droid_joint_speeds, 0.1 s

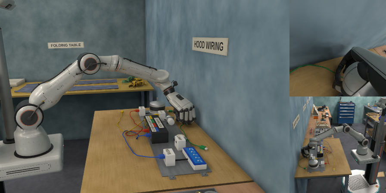R joints -7 47 64 -57 66 70, 842 -7 -7, 7 4 -100, 51 -86 0, 0, tips 24 56 154, 26 76 156, 9 61 105, -14 57 94, -30 56 85. Torso joints 411. Base. Camera 251 -1172 483, 29 93 -24, 95 -30 -2

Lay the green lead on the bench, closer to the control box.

[0.00, 0.01, -0.01, 0.00, 0.00, -0.01, 1.00, 0.002, 0.023, -0.007, 0.008, -0.011, -0.007, 0.000, 0.000, 0.000, 0.000, 0.000, 0.000, 0.000, 0.000, 0.000, -0.001, 0.000, 0.000, 0.00]
